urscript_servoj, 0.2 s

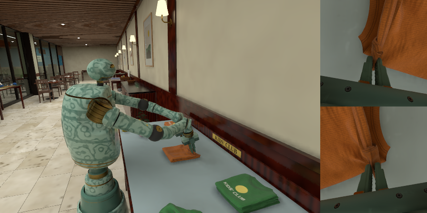R joints 65 2 -55 48 64 -92 -26, 639 -79 57, 26 0 -97, 97 0 26, 8. L joints 80 6 -94 47 90 -75 -22, 641 84 55, 26 1 -97, -97 0 -26, 7. Torso joints 334. Base. Camera 125 -1171 659, 25 94 -23, 97 -26 -3
servoj([1.1374, 0.0386, -0.9645, 0.8341, 1.1135, -1.6119, -0.4464]) # right
rq_move(237) # right
servoj([1.3944, 0.1094, -1.6353, 0.8183, 1.5765, -1.3146, -0.3839]) # left
rq_move(238) # left
set_torso([0.334])
set_base([0.000, 0.000, 0.0000])

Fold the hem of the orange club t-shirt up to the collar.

servoj([1.1464, -0.0012, -0.9879, 0.7119, 1.0460, -1.4703, -0.5252]) # right
rq_move(241) # right
servoj([1.3592, 0.0636, -1.6388, 0.7166, 1.5139, -1.2223, -0.4435]) # left
rq_move(240) # left
set_base([0.000, 0.000, -0.0005])
